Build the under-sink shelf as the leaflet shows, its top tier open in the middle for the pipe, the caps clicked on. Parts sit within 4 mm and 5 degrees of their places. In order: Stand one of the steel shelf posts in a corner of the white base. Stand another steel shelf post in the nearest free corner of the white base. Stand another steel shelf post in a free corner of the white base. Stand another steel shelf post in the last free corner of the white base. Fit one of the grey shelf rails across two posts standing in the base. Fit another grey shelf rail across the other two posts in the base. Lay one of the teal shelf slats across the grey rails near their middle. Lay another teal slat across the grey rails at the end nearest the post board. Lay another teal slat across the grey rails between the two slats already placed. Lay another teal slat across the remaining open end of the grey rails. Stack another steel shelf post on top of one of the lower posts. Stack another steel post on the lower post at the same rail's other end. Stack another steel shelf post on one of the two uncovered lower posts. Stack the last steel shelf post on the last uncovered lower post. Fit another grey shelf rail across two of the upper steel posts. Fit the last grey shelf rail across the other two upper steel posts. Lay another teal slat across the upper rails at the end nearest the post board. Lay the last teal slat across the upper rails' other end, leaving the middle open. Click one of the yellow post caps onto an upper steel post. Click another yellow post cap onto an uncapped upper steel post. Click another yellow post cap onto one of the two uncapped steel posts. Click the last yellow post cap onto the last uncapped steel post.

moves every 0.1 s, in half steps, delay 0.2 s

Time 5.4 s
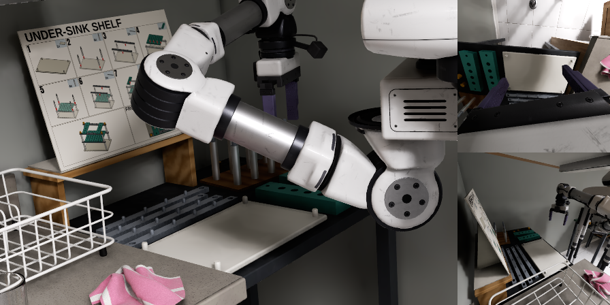C515 R519581586500600500461500408110e475548511

hold
R500494500
R500482500e500482500
R500466500e500464500
R500452500e500454500
R500446500e502452500
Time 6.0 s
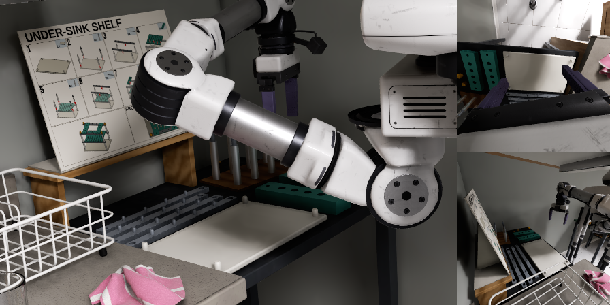C515 R519578586500600500461500408110e475546511

R500450500e502454500
R500458500e500458500
R500462500e498460500
R500470500e496462500
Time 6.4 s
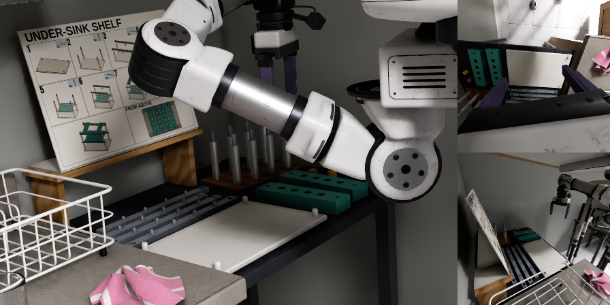C515 R519568586500600500461500408110e475536511

R500486500e498478498
hold
hold
hold
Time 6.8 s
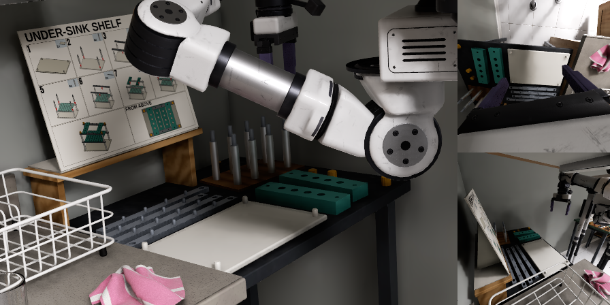C515 R519563586500600500461500408110e475529511

hold
hold
B501496494
B502488482
B504479468
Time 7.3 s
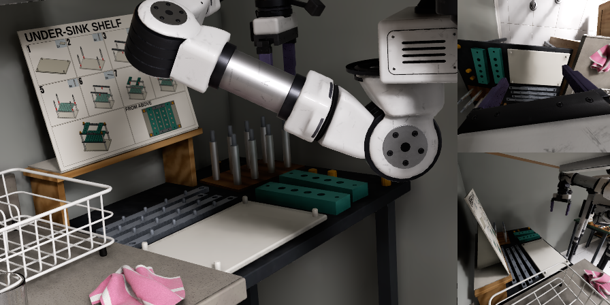C515 R519563586500600500461500408110e475529511

B505471457
B505466449
B505463445
B506463444
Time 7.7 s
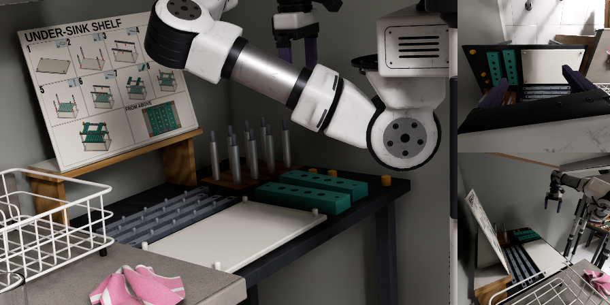C515 R533563604500600500452500412110e479529530

B506465448
B505470455
B503477465
B502486478
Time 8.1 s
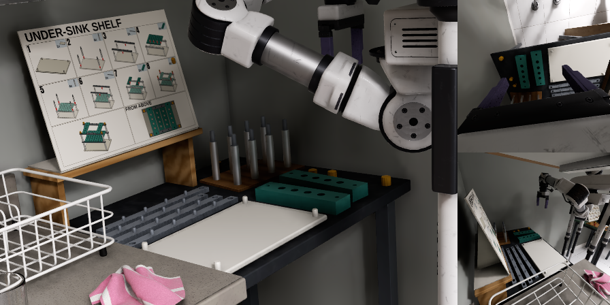C515 R558563630500600500439500421110e493529565

hold
hold
hold
hold
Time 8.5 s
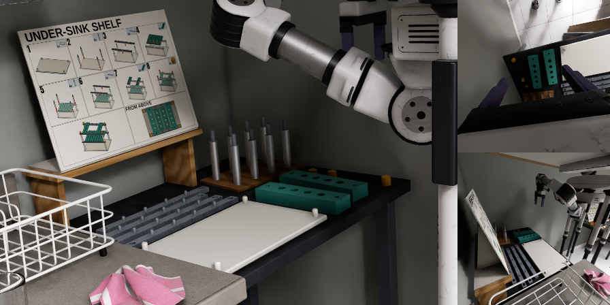C515 R568563638499600500435500424110e502529580

hold
hold
hold
R486512520500500500460
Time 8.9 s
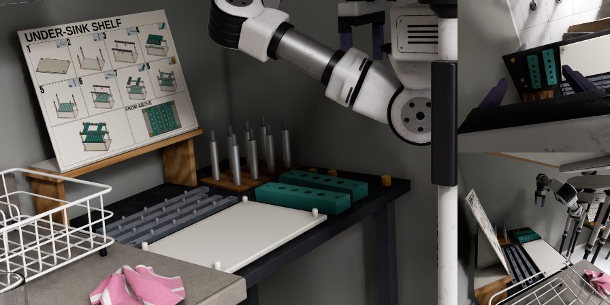C515 R567563637500600500435500424110e501529579

R470524541500500500460
R456536563500500500460
R448544576
R444548580
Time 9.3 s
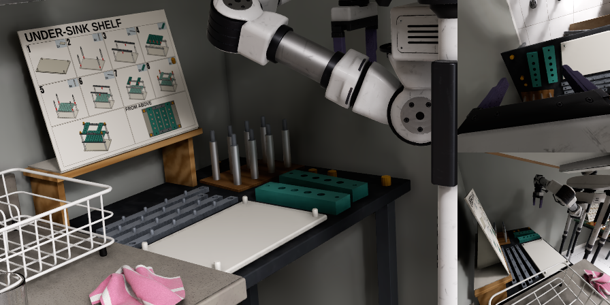C515 R563566643500600500435500424110e501531581

R442548581500500500460
R442546582502500502460
R442548582502500502463
R442548582
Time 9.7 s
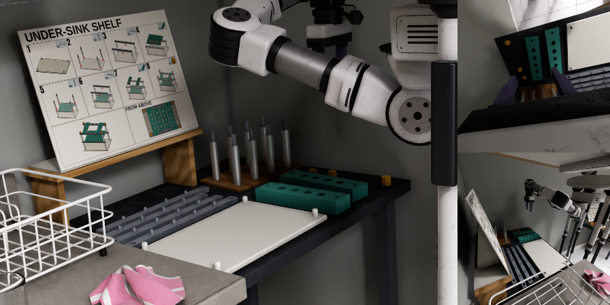C515 R551576660500600499435500424070e500539587

R442548582
R442546582
R442546582
R443546584
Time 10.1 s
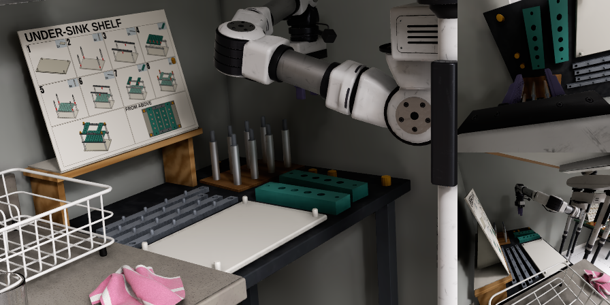C515 R538586677500600500435500424037e502545595

R443548584
R442548582
R444546580
R453536569
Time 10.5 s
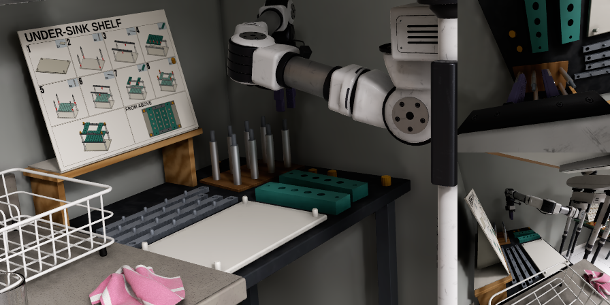C515 R526596694500600500435500424033e508551605

R465528552
R481514528
R493504511
hold
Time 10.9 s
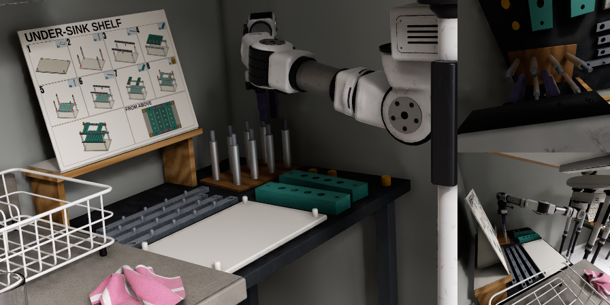C515 R517603707500600500435500424033e518557616

hold
hold
R500526500
R500554500500498500500
R500576502
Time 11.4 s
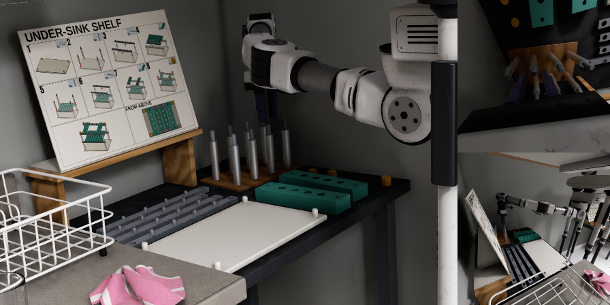C515 R517603707500600500435500424033e519557617

R500580502
R500566500
R500542500
R500518500
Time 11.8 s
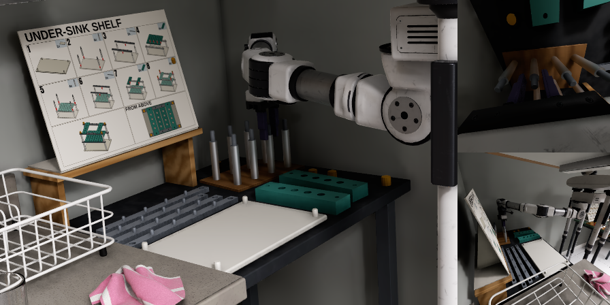C515 R517617708500600500436500423033e517564617

R500506500
hold
hold
R500500500500500500467
hold
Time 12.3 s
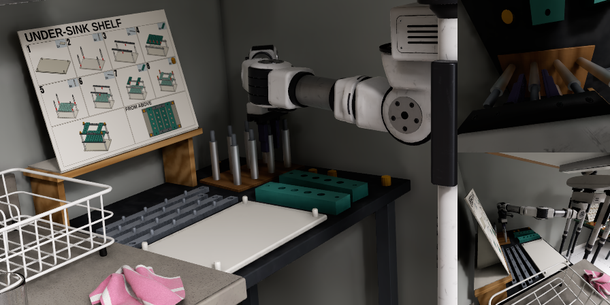C515 R517623708500600500436500423033e517567617

hold
hold
hold
hold
R500490500
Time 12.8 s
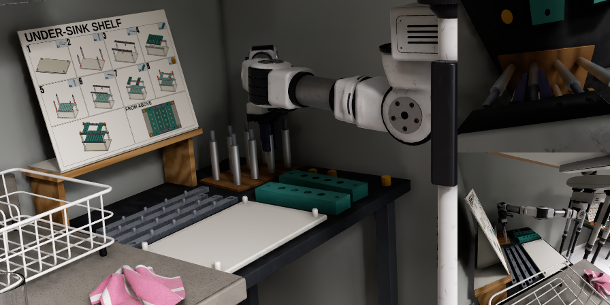C515 R517623708500600500436500423018e517567617

R500472500
R503454486
R508444459
R511452430
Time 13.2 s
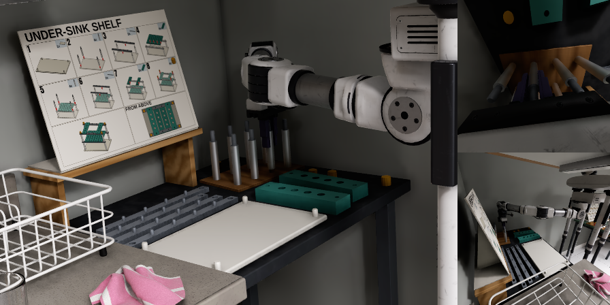C515 R517619707500600500436500423018e517565617

R514476408
R517494396
R519502393
R519506391
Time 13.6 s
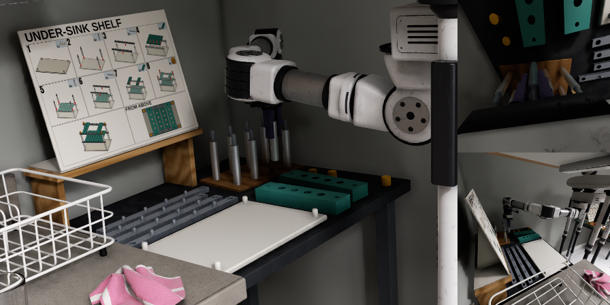C515 R519612692499600501436500424018e506560605

R519506391
R519506391
R519506393
R519506393
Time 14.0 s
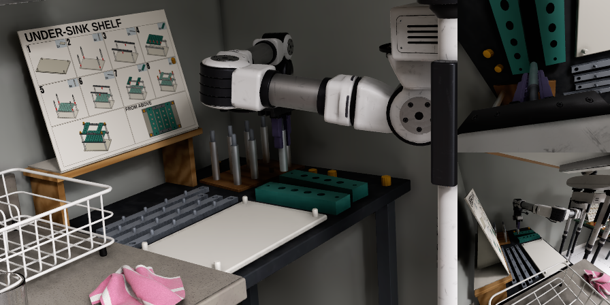C515 R523613669499600501436500424018e494559586

R519504393
R519504393
R519506393500500496500
R519506391
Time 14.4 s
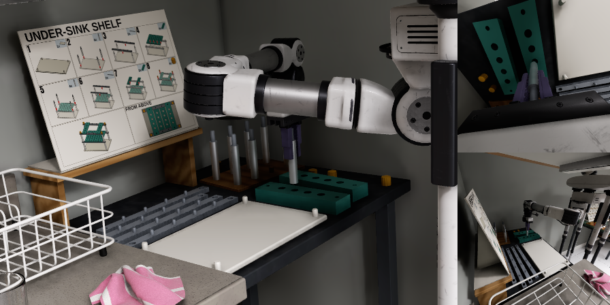C515 R527614647499600501436500423018e488558568

R517506394
R516504406
R514504426
R509504453
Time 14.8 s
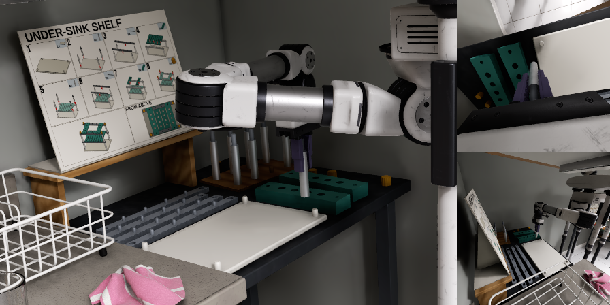C515 R530615625500600501436501424018e486559548

R504502477
hold
R500500498
hold
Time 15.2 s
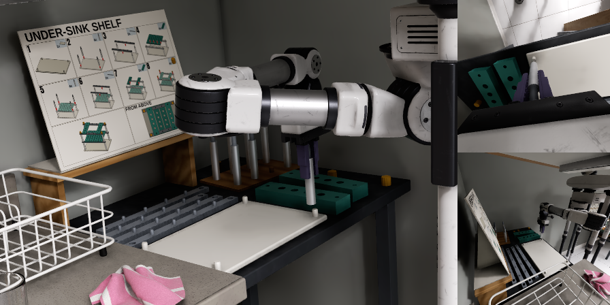C515 R532616616500600500436500424018e486559538

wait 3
R502500500
R504504496
R505506493500500502500
R505508493
R507508493
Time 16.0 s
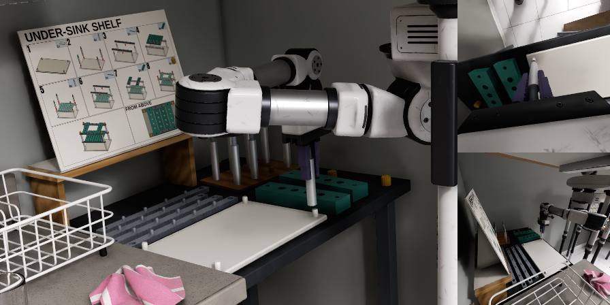C515 R532617615500600500436500424018e486560538

R504508496
R502510498
R500512500
R500512500
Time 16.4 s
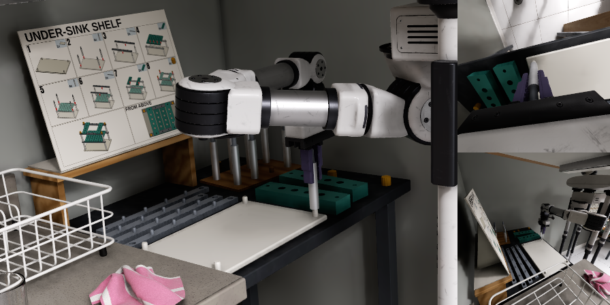C515 R533618614499600500436500423018e486560537

R500510500
R500512500
R500512500
R500510500
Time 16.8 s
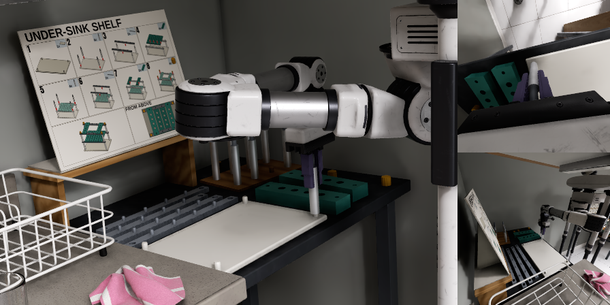C515 R534621614499600500436500423018e486561537

R500506500
hold
hold
R500502500498500500515
hold
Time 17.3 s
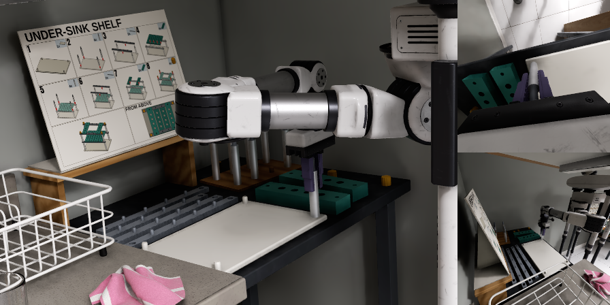C515 R533623614499600500436500423018e486562537

hold
hold
hold
hold
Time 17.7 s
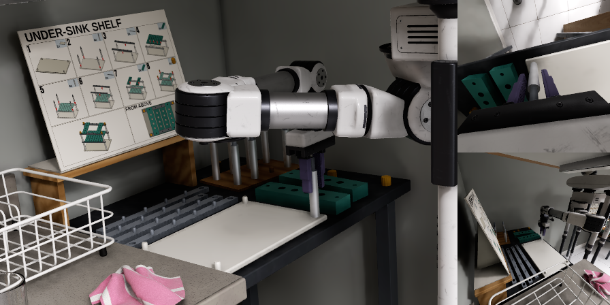C515 R533623614499600499436499423033e486562538

R500488500
R500462500
R498434500
R498412500
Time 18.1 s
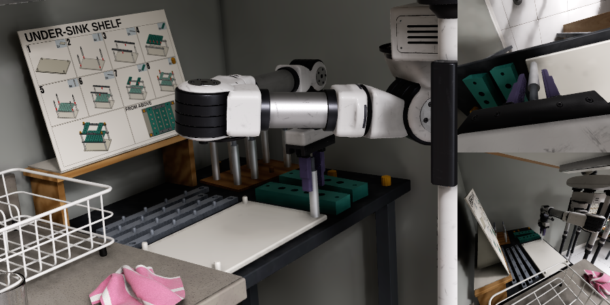C515 R534621614499600499436499424033e486561538

R497408514502502502500
R496422543502508504500
R496448573505512506500
R494478597507514507500
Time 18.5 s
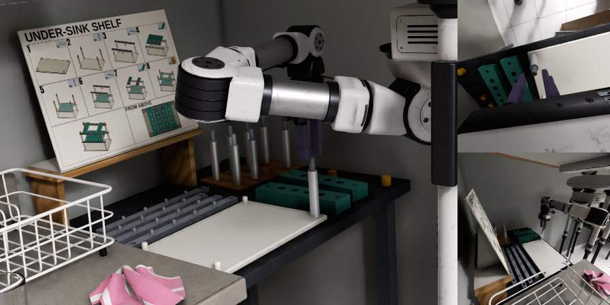C515 R533603616498600501435499424033e487553538

R493498609509516507500
R494506613509518507500
R494508615509518507500
R496510615511518507500
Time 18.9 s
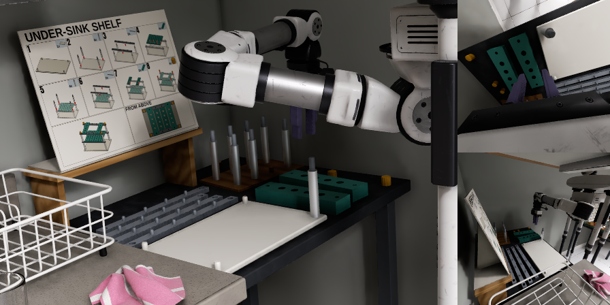C515 R532598637494600506427499432033e488549554

R496510615511518507500
R494510615511518509500
R494510615511516507500
R494510615513516507500
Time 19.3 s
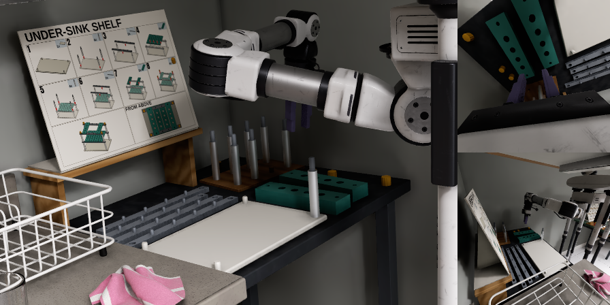C515 R531600661490599513418500442033e491550573

R494510615513518507500
R494508615513518507500
R496508615513518505500
R496510615513518505500
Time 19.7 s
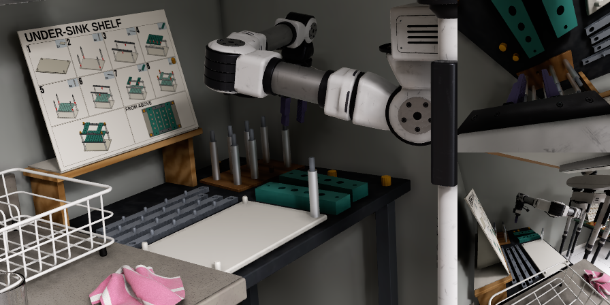C515 R530602685488597522412500453033e497552589

R495510605511516505500
R495508585511512505500
R496504559508508503500
R497502528
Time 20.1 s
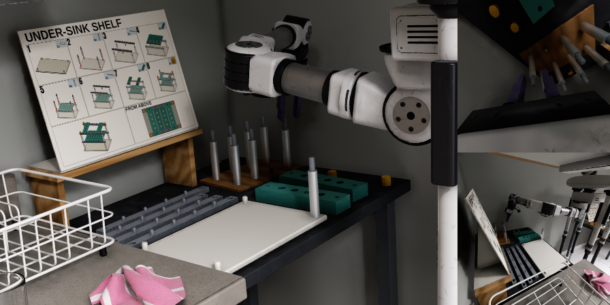C515 R529603708488595530407500464033e506555604

hold
hold
hold
hold
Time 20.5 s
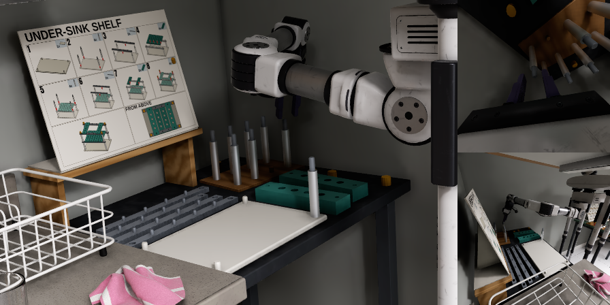C515 R529603713488594533406500466033e509557608

R499526508
R496554517500502500500
R493576525
R491580527
R492564521
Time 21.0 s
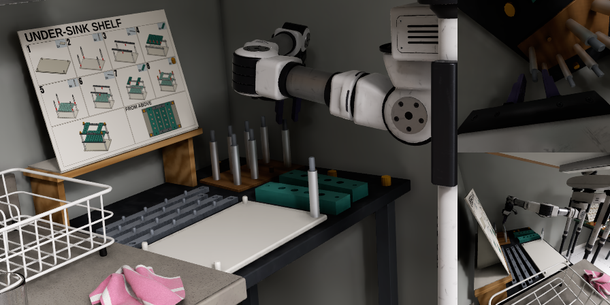C515 R528609715488594533406500466033e509559609

R495540515
R497518506
hold
hold
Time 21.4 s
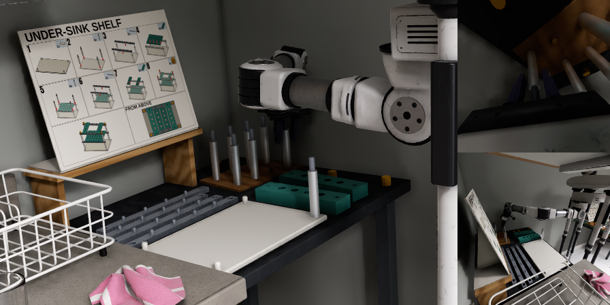C515 R527622720489594533406500467033e512566613

hold
hold
R500500500500500502467
hold
R500500500500500500500
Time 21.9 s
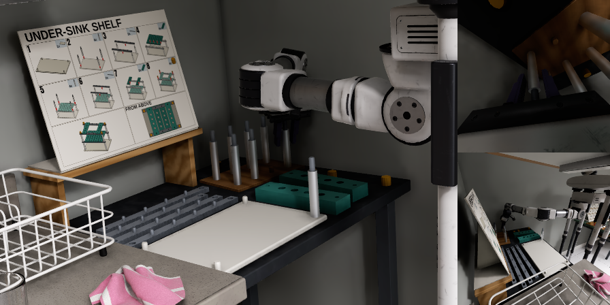C515 R527623720488594533406500467033e512567613

hold
hold
hold
hold
hold
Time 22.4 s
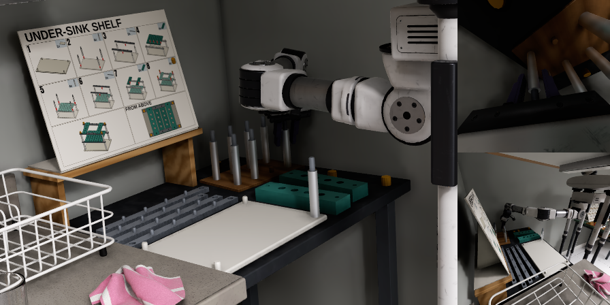C515 R527623720488594533406500467031e512567613

R500498500
R500482500
R498462496
R490448477500494500500
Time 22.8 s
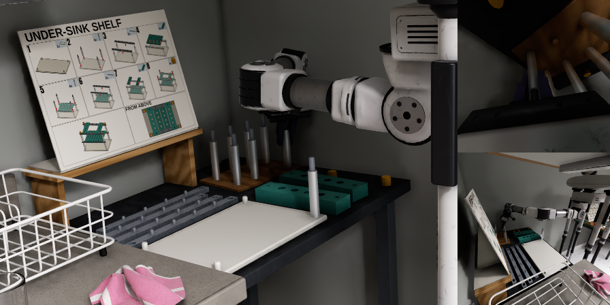C515 R527623720488594533406500467018e512567613

R477448452500490500500
R464464429500484500500e449484439
R459486414500482498500e444490429
R456502406498480498500e445492421
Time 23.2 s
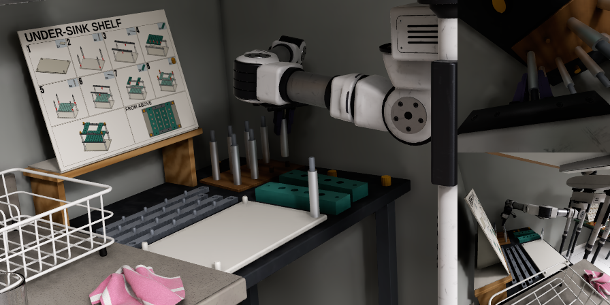C515 R524613715487594533407500463018e508561608

R456506404498480500500
R456506404498480500500
R456506406500480500500
R456508406500480498500
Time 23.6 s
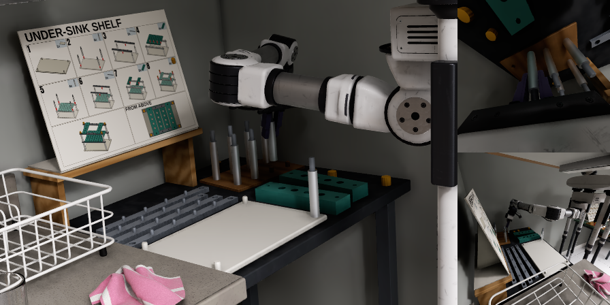C515 R515612696482594531413500450018e497559592

R456508406498480498500
R456506406498480498500
R456506406498480500500e479502414
R456506406498480500500
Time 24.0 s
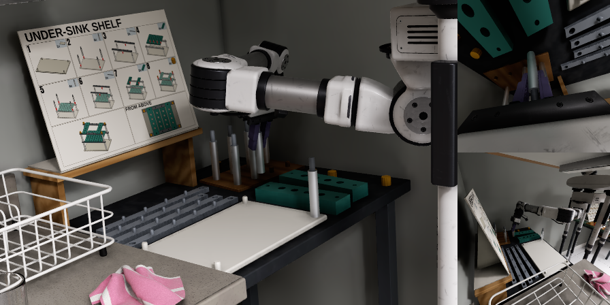C515 R506614676478594528421500438018e489558574

R458506410500480500500
R466504427500484500500
R476502448498488500500
R487502473
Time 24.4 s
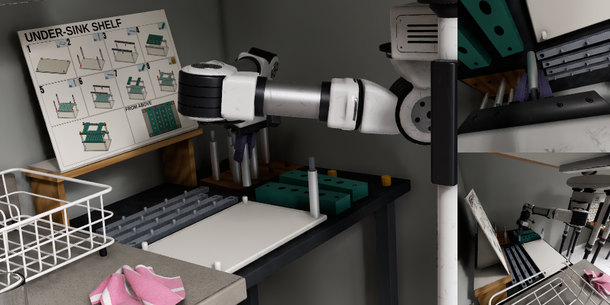C515 R497615656475594524431500427018e486558555

R495502488
hold
hold
hold
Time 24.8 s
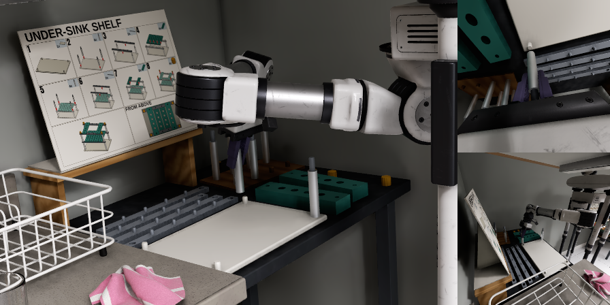C515 R493615649473594522435499424018e486557548

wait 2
R502500498
R504504496
R505504493502500500500
R507506493
R509504493
